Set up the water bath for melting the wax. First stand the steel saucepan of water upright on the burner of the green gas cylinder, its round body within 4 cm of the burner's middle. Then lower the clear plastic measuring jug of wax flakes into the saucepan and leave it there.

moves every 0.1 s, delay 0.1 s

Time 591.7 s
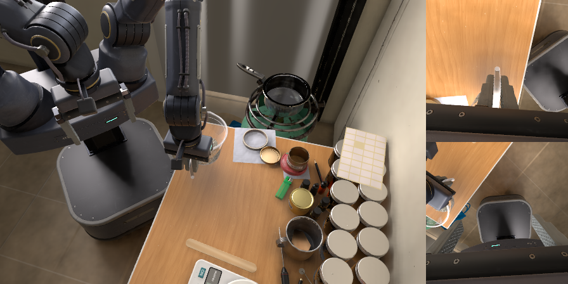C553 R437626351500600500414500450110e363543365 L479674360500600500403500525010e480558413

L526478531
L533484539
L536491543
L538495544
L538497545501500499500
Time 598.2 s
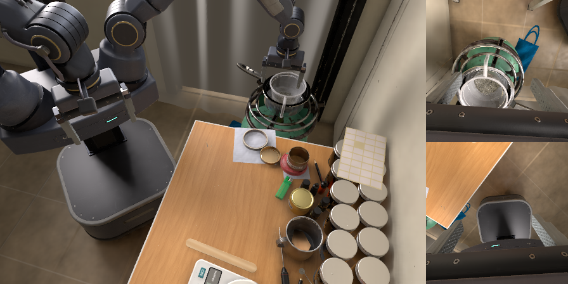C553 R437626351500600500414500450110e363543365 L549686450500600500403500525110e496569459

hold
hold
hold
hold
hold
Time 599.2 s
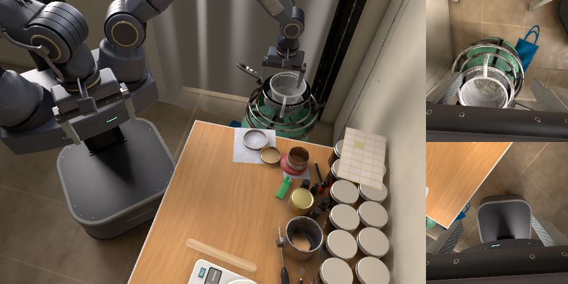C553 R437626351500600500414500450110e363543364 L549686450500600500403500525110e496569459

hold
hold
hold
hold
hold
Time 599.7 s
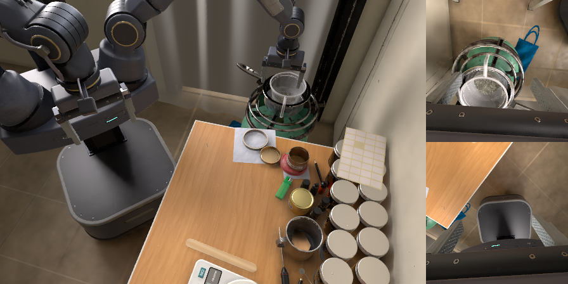C553 R437626351500600500414500450110e363543364 L549686450500600500403500525110e496569459

hold
hold
hold
hold
hold
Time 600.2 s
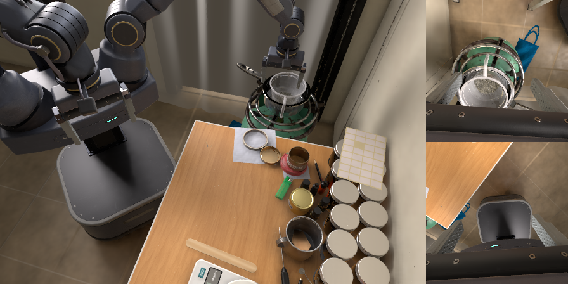C553 R437626351500600500414500450110e363543364 L549686450500600500403500525110e496569459

hold
hold
hold
hold
hold
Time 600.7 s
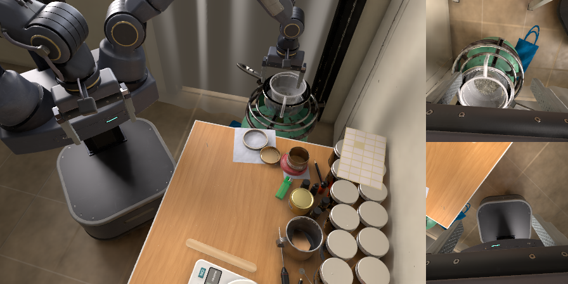C553 R437626351500600500414500450110e363543364 L549686450500600500403500525110e496569459

hold
hold
hold
hold
hold
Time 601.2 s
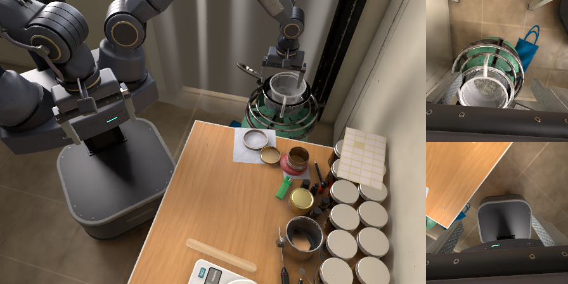C553 R437626351500600500414500450110e363543364 L549686450500600500403500525110e496569459

hold
hold
hold
hold
hold
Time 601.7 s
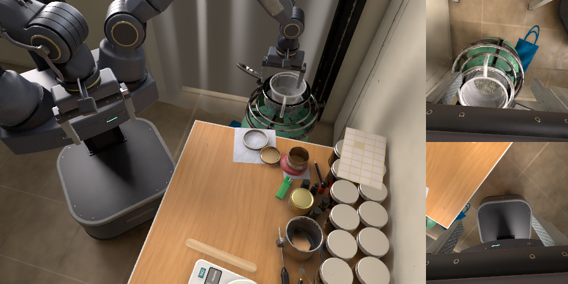C553 R437626351500600500414500450110e363543364 L549686450500600500403500525110e496569459

hold
hold
hold
hold
hold
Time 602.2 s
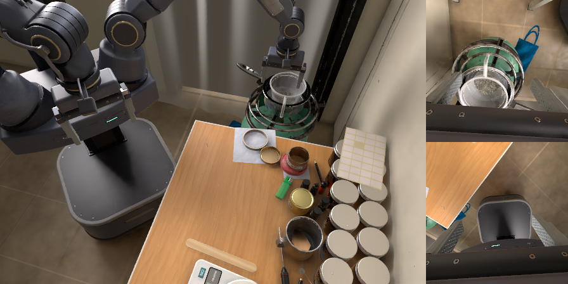C553 R437626351500600500414500450110e363543364 L549686450500600500403500525110e496569459

done
